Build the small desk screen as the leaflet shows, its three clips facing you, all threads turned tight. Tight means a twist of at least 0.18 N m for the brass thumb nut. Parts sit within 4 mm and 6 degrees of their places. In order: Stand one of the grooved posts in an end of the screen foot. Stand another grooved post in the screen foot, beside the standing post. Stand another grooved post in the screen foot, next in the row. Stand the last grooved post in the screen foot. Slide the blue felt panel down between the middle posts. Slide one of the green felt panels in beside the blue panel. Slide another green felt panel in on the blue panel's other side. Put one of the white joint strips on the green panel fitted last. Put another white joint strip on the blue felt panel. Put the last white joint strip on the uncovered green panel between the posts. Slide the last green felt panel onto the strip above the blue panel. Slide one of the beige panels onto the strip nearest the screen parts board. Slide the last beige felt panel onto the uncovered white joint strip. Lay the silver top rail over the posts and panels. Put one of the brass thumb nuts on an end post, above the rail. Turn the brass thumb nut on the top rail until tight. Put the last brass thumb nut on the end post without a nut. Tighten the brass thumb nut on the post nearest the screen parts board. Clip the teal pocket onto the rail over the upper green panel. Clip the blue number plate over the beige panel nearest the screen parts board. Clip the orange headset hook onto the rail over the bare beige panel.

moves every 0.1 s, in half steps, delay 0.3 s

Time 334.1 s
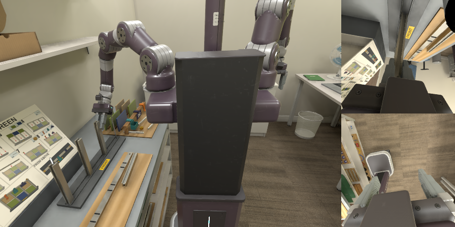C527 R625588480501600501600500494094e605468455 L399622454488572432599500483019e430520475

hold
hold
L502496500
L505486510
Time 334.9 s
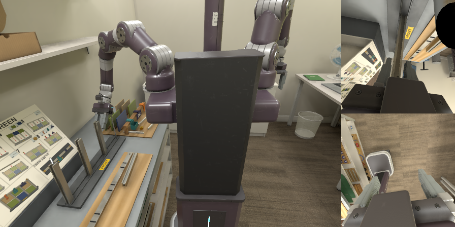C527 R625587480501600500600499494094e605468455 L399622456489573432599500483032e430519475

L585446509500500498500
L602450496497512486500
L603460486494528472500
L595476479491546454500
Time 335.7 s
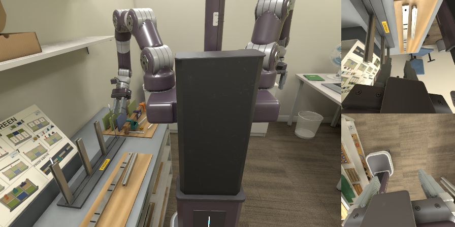C527 R625588480501600500600499494094e605468455 L428605460488573433588476458032e448499480

L542526470488570433500
L538532472488568433500
L531538476490566432500
L523548477490568430500
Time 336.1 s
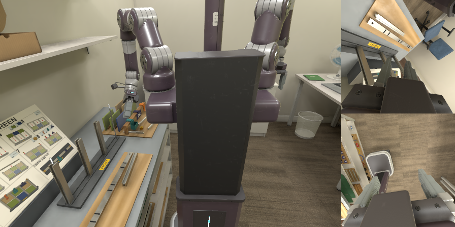C527 R625588480501600500600499494094e605468455 L439608454489573432536439429032e452498482

L517556479490568430500
L509564483492566430500
L503572486492566430500
L497580486492566432500
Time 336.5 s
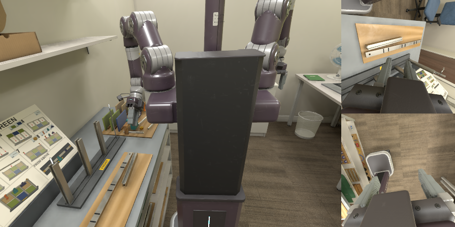C527 R625588480501600501600499494094e605468455 L445617449490572431467433434032e453506486

L493584488490566432500
L491582488492564434500
L491574490493556440500
L494554492495542456500
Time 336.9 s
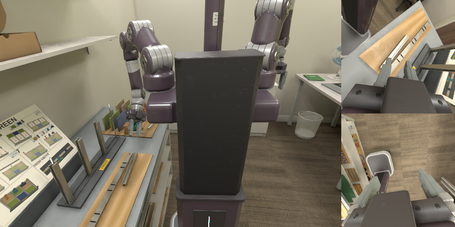C527 R625588480501600501600499494094e605468455 L445636446493571430409466475032e447527491

L498534494498528472500
L500516498501514488500
L500504498500504496500
L500498498500500500500
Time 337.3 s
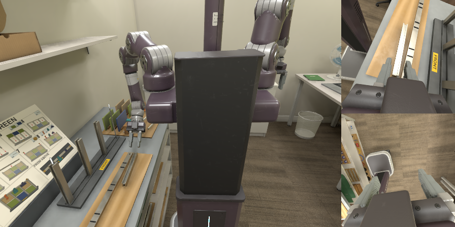C527 R625587480501600501600499494094e605468455 L444648445494570429400499507032e445540491

hold
hold
hold
hold
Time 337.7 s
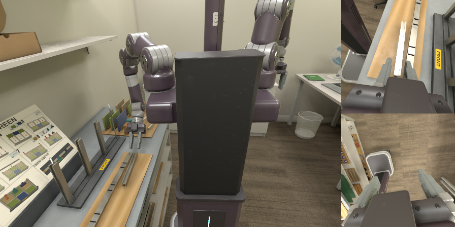C527 R625588480501600500600499494094e605468455 L444649445494570429400500509032e445540491

L499504484500500500496
L494510464
L491518442
L488524429
L490534438502498500500
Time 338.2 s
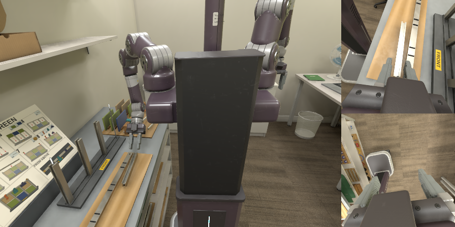C527 R625588480501600500600499494094e605468455 L444650443494570428400500509028e444541491

L496538458
L499538480
L500532492
L500518498
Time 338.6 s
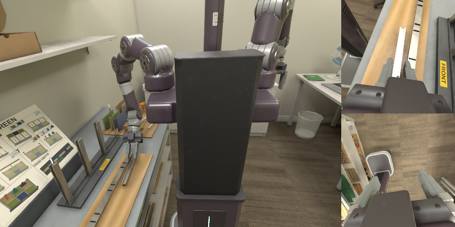C527 R625587479501600501600499494094e605468455 L441656430495570429400501507028e437547482

L502506500
hold
L500498500500500500472
hold
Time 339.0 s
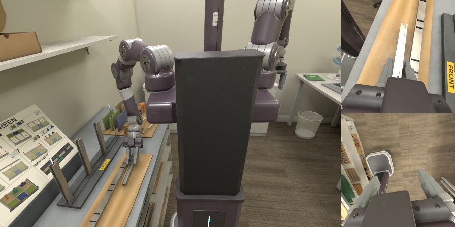C527 R625588480501600500600499494094e605468455 L441661428495570429400501508028e436553479

L500500498
hold
hold
hold
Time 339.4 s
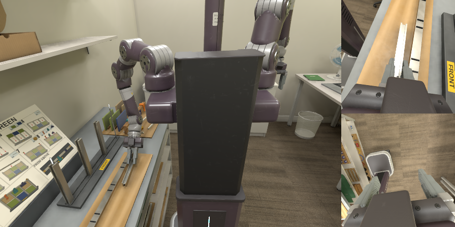C527 R625588480501600500600499494094e605468455 L441661429495570429400501508019e436554480

hold
hold
L500500498
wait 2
L500484498
L500464500500500504500
L500434508501490512500
L503408522501478522500
L506400538502460540500
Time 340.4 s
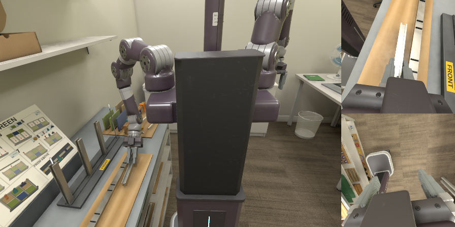C527 R625588480501600500600499494094e605468455 L441659429495570429400500508019e436552480

L507398554503444558500
L507402560504436564500
L506402564504434566500
L506404564504434566500
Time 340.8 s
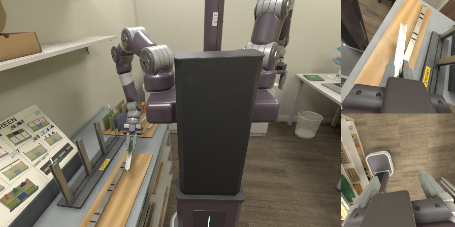C527 R625588480501600500600499494094e605468455 L442641435494571430403478487019e438535484

L506404564506434566500
L506404566508434568500
L504406568508436568500
L502408572512438567500
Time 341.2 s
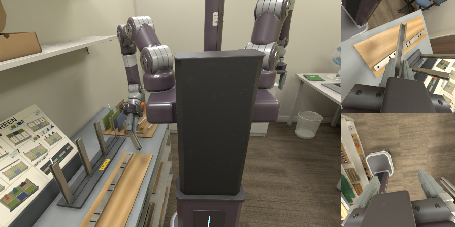C527 R625588480501600500600499494094e605468455 L443621449494571430441441446019e448514488

L498410576516440567500
L494410578520442569500
L493412581522444571500
L491414583524446573500
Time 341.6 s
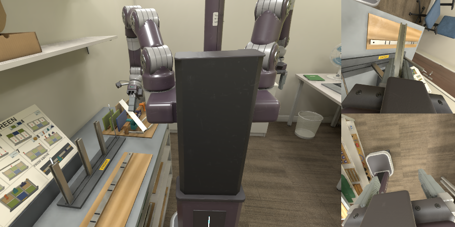C527 R625588480501600500600499494094e605468455 L443601464490573433504433426019e457496486

L491414583524446571500
L490422573522452565500
L492432563519458557500
L493450545512470541500
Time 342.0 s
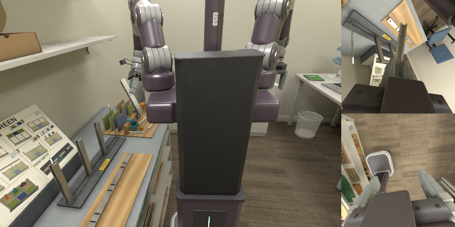C527 R625588480501600500600499494094e605468455 L442583481477576439562463431019e467483481

L496470526507482524500
L497486512505492512500
L500494502
hold
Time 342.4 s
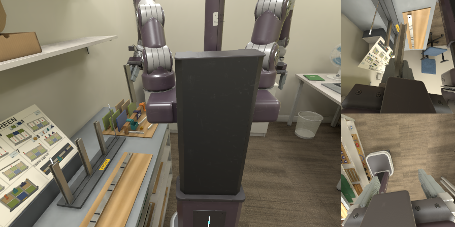C527 R625588480501600500600499494094e605468455 L440570494466573440586499449019e472480481

hold
L484498497500496500500
L466498496500490500500
L444500493500484500500
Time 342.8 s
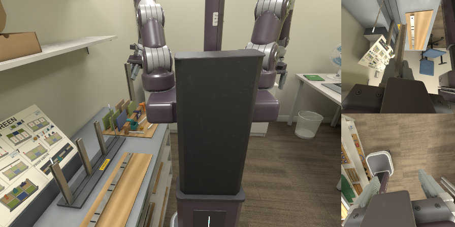C527 R625588480501600500600499494094e605468455 L440570495466573441587501450019e472480481

L427500490500480500500
L417500491500478500500
L415500491500478502500
L417500491500478502500
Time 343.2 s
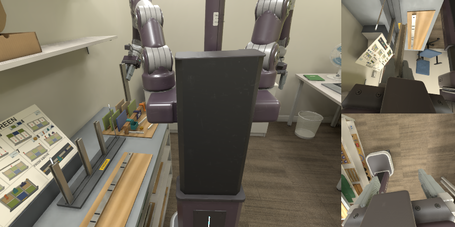C527 R625588480500600500600500494094e605468455 L432570494471573438591500458019e467482482

L419498491500478502500
L434500494500482502500
L450502495500486502500
L474506496
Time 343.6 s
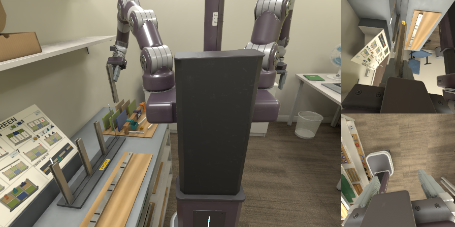C527 R625588480501600501600499494094e605468455 L412570492484573433597500476019e452489483

L492512496500498500500
L502514498
L502512498
L502508498
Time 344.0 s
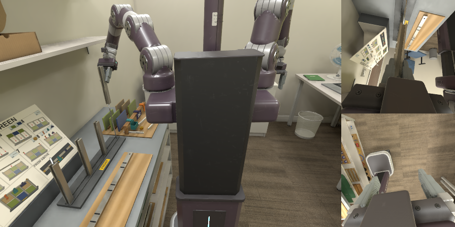C527 R624587480501600500600499494094e605468455 L405572492488573432599500483019e446494484

hold
hold
hold
hold
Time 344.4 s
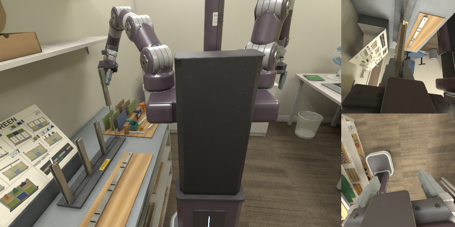C527 R625588480501600500600499494094e605468455 L405574492488573432599500483019e446496484

hold
L504496498
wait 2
L502496496
hold
L504498498
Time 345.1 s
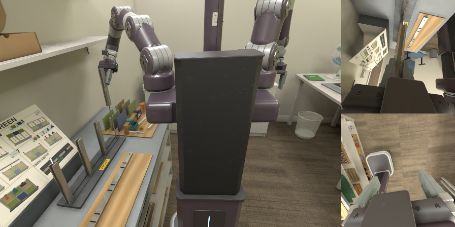C527 R625587480501600500600499494094e605468455 L405574492488573433598501483019e446495484

L506510498
L510522495500500502500
L508528496
L506528496
L506518498
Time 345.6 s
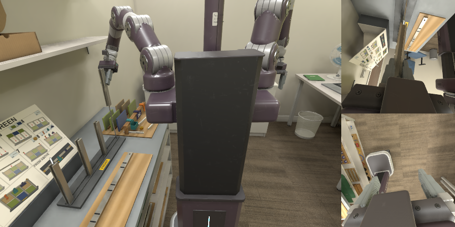C527 R625587480501600500600499494094e605468455 L405575492487573433598501483019e446496484

hold
hold
hold
L502516496
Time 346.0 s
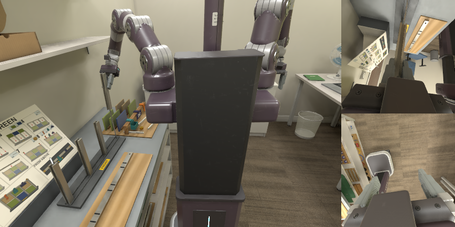C527 R624587480501600500600499494094e605468455 L405581492486573433598503482019e446498486

L500540496498498494500
L500574498
L500600498
L502612498
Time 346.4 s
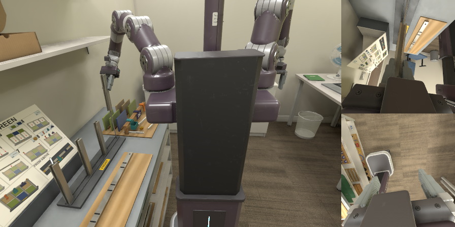C527 R625588480501600501600499494094e605468455 L405585492486572432598502483019e445502487

L502614498502500498500
L504614496
L504612496
L504600498
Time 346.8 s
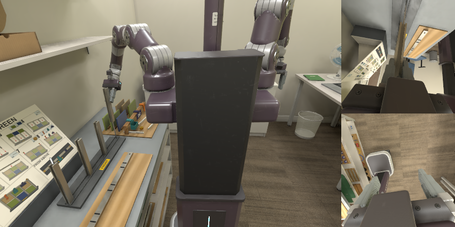C527 R624587480501600500600499494094e605468455 L405607492488572432599500483019e441519491

L504582498
L504556498
L504532498
L504514498
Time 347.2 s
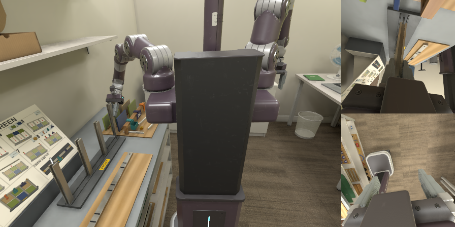C527 R624587480501600500600499494094e605468455 L404629492488572432599500483019e440538492

hold
hold
hold
L504506496502500500513
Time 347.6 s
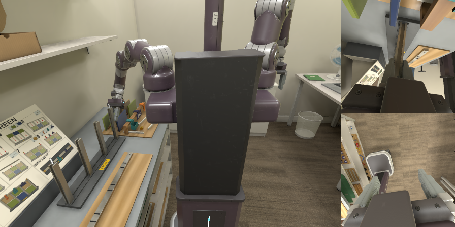C527 R625588479501600501600499494094e605468455 L404632492488572432598500483019e440543492

hold
hold
hold
L502490504
L503478516
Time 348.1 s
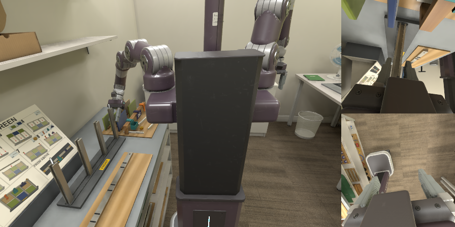C527 R625588480501600500600499494094e605468455 L405634492488572432598500483032e440543492

L502466530500500502500
L498458536500504504500
L476458533498514508500
L439464526497528516500
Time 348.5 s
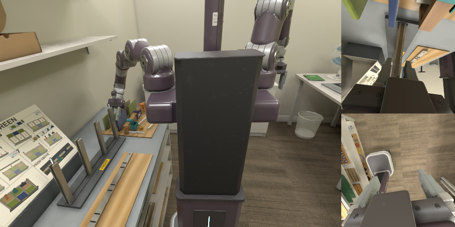C527 R625587480501600500600499494094e605468455 L405632493488573432598500483032e441542493

L405464523496544526500
L378456533496558534500
L369446552494568536500
L376438571490574535500
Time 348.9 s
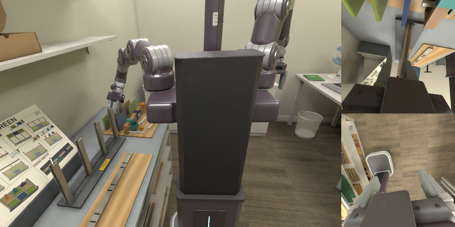C527 R625588480501600500600499494094e605468455 L396623501472570434595508469032e443540494

L391432590488580533500
L408428605484584533500
L429428622480586531500
L452430635474590530500e498486500
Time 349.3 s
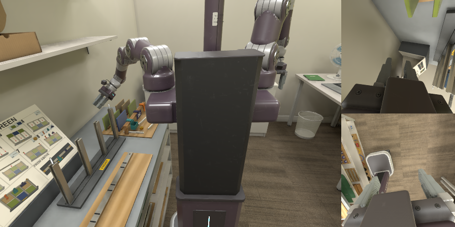C527 R625587480501600501600499494094e605468455 L373613511434557451570524432032e442538494

L478438637469590526500
L502450640463592524500
L526464635459590524500
L545478622455588525500
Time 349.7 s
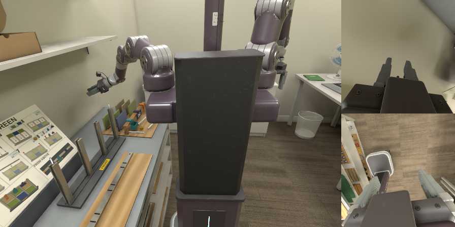C527 R625587480501600500600499494094e605468455 L357598536407535494513520403032e442536494

L560496607449586523488
L571510588443582523500
L576528564441576523500
L572544538441568519500
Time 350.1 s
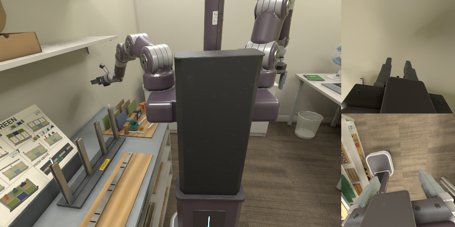C527 R625588480501600500600499494094e605467456 L362591566417526549446483417030e442533493

L566564504438556506500
L554582465437536488500
L550592429436518474500
L559598402432508462500
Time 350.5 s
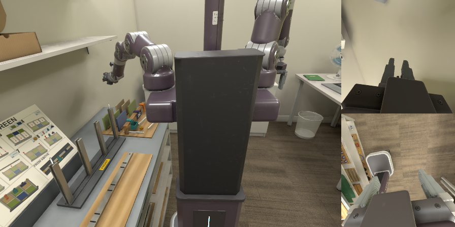C527 R625588480501600500600499494094e605467456 L375596578441539571422450462020e441532492

L572584388429506456500
L581566375427506454500
L579544375433506456500
L570524388444504461500
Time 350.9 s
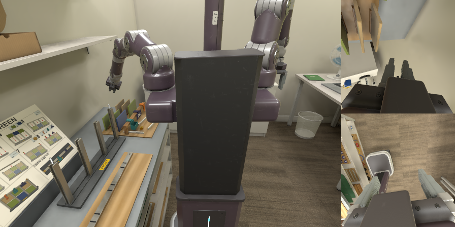C527 R625588480501600500600499494094e605467456 L386615566462576553410456499020e440528492

L553514415458504470500
L533514446473504482500
L518524467485502489500
L509534483494500494500
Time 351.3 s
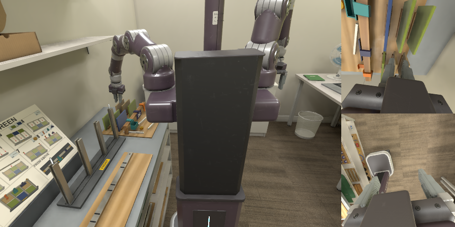C527 R625588480501600500600499494094e605467456 L402625543490599513402488516020e440524491

L504532492
hold
hold
hold
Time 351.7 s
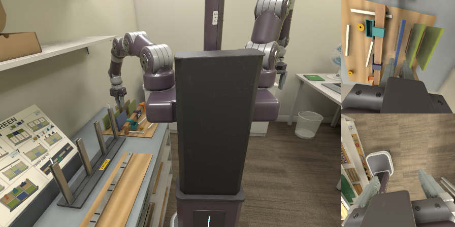C527 R625588480501600500600499494094e605467456 L407631535500600501402499519020e439530492

L502498498
L502506498
L502520496498500500500
L502532494
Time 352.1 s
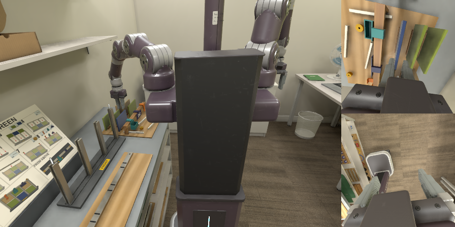C527 R625588480501600500600499494094e605467456 L407632535500600501402499519020e439530492

L504540494
L502538496500500500500
L502530498
L502520498500500500500
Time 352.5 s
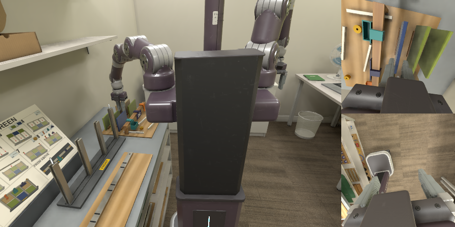C527 R625588480501600500600499494094e605467456 L407639534500600500402500519020e439537492

hold
hold
L500498498
L500498498500500500487
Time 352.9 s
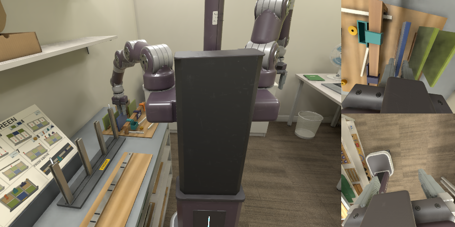C527 R625588480501600500600499494094e605467456 L407644534500600499402500519020e439542492

hold
hold
hold
hold
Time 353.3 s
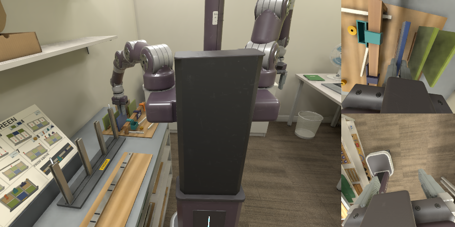C527 R625588480501600500600499494094e605467456 L407644534500600499402500519008e439542492

hold
L502480498
L502456498
L500422498
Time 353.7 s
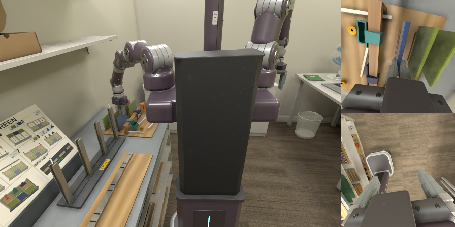C527 R625588480501600500600499494094e605467456 L407644534500600499402500519008e439542492

L502396494
L502380492
L503372488
L503372482
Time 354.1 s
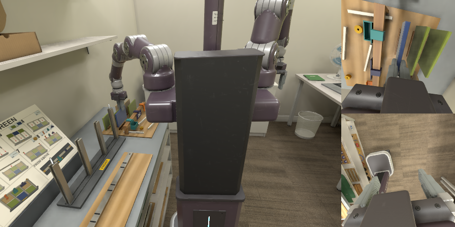C527 R625588480501600500600499494094e605467456 L407630534500600500402500519008e439528492

L503370478
L506372468
L507378455
L510392435
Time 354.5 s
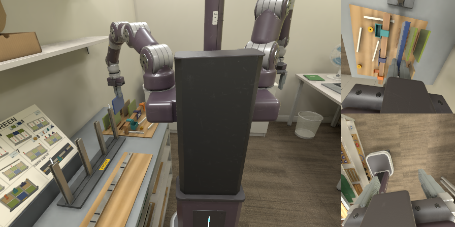C527 R625588480501600500600499494094e605467456 L407607532500600500402500519008e441510489

L513412413
L514446393
L513478377498498498500
L509494369
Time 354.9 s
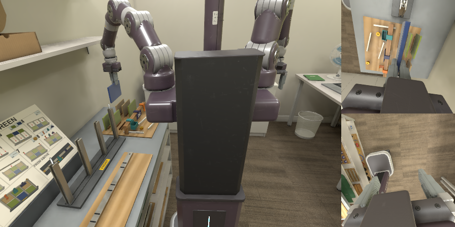C527 R625588480501600500600499494094e605467456 L409583521499600500402499519008e445489479

L502498368
L494498368
L486498367
L476498367
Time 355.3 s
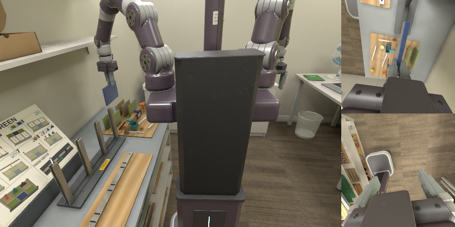C527 R625588479501600500600499494094e605467456 L411579496500600500402500518008e448476463

L468500368498498500500
L461500374
L457504380
L460514390
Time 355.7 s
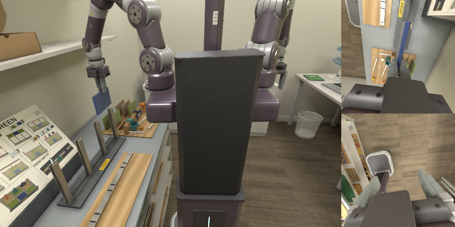C527 R625588480501600500600499494094e605468456 L408579469500600500402500518008e449470449

Re500500498 L464524404e460512462
L476532437
L488534469
L497520490
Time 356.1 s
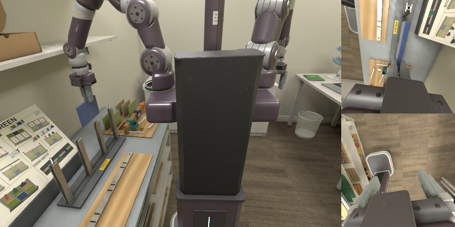C527 R625587479501600501600500494094e605468456 L399582443501600501401500517008e442471436

L500506496
hold
hold
hold
